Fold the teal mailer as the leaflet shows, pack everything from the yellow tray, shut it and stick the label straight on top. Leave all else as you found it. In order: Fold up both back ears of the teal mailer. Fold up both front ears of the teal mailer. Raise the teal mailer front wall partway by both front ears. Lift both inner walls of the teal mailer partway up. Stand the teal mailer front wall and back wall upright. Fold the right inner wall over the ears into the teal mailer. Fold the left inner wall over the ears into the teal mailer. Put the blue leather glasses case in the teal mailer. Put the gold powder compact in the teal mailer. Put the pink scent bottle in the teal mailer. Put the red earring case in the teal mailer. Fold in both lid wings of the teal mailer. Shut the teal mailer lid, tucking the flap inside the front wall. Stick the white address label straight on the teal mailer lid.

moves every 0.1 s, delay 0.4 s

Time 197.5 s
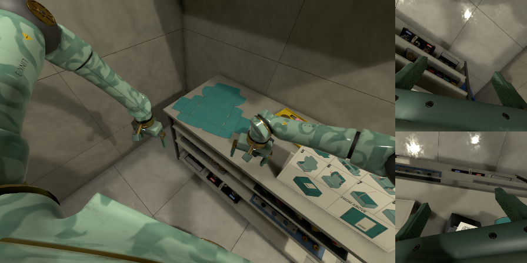C553 R548644321500600499407500538110e590559270 L449643348500600501407500537110e423524326 E521551

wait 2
R498499499500501501500
R495499499500503503500
R492499498499505505500e502499499 L500499499
R490498498499507508500e502497500
R486496498498509510500e503497499
R483494497498512511500e504499498
R480493498497514513500e505499497
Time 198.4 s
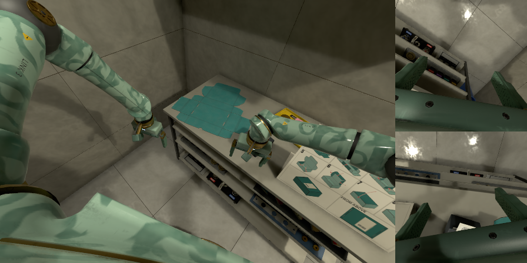C553 R547644321497600499409497540110e590560270 L449643348500600501407500537110e423525326 E521551

R478490499496516516500e506498497
R476487500495519518500e507498497
R475483502495521519500e507498496
R474480505494523520500e507498496
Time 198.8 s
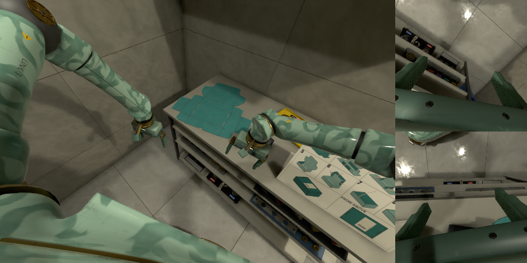C553 R540642320482598499417485554110e592559269 L449643348500600501407500537110e423524326 E521551

R474476509492527522500e507498496
R477472513490529523500e508498495
R480468517488531525500e509497495
R484465521486533526500e509498494
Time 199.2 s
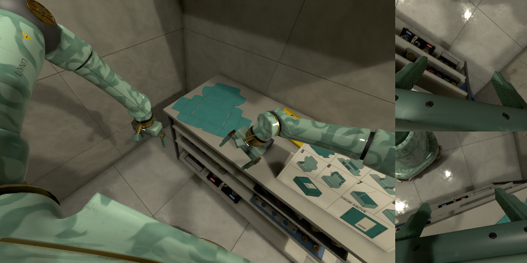C553 R530636322456590502443471577110e594558268 L449643348500600501407500537110e423524326 E521551

R490463525484535527500e510498493
R497463529483536527500e510497493
R505464533481538528500e510498493
R514465535479539529500e510498492
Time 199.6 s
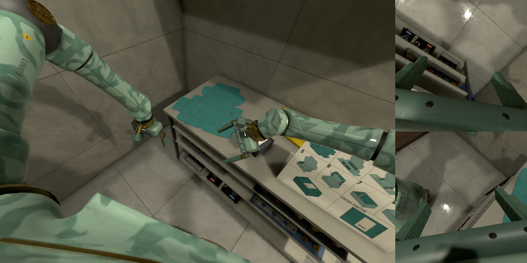C553 R520623328431571515493473596110e597556266 L449643348500600501407500537110e423524326 E521551

R523469536478540530500e511497491
R531474535476541531500e510497492
R538482532475541531500
R544489528474541531500
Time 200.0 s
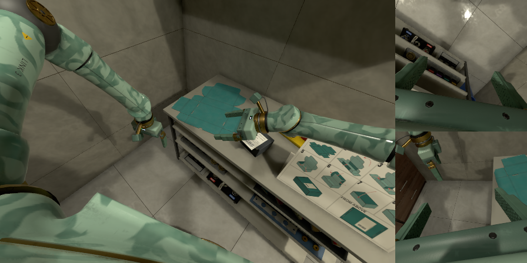C553 R521608342422548541550508586110e601555264 L449643348500600501407500537110e423524326 E521551

R549498521473540531500
R552504515472541531500e510497491
R557508510472542530500
R560509504473543530500
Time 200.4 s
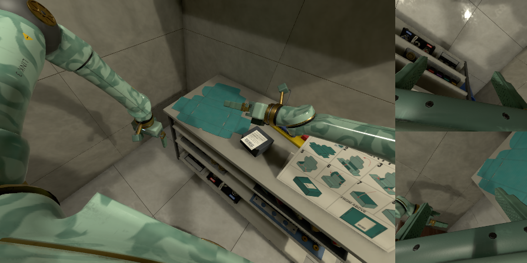C553 R536599356439535571572561532110e605553261 L449644348500600501407500537110e423525326 E521551

R561509497474545531500
R557511488475545530500
R550512480476542528500
R544511474476541527500
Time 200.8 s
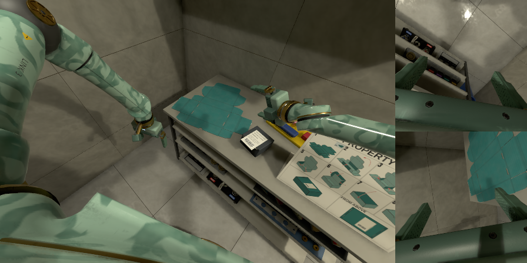C553 R560601362470545584535587465110e609551257 L449643348500600501407500537110e423524326 E521551

R538507470477540526500
R533502467479539524500
R527499466480537522500e508491490
R521495465481535521500e507493491
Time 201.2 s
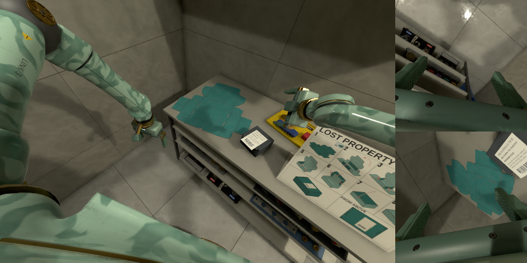C553 R583606355498568573463568436110e614549252 L449643348500600501407500537110e423524326 E521551

R515493465482531518500e507493490
R510491466483528516500e506493491
R505489468484524515500e505494493
R503487471485521513500e504494494
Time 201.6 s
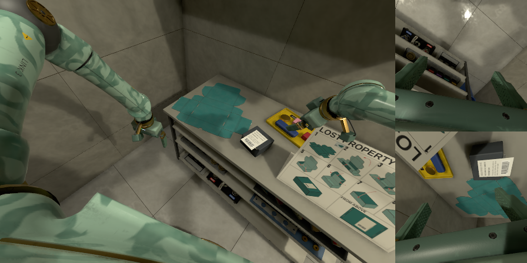C553 R596606340505587548413528458110e617545247 L449643348500600501407500537110e423524326 E521551

R501488474486518511500e503495495
R500488477488516510500e503496495
R499488480490513508500e503497495
R499489483491510506500e502497497
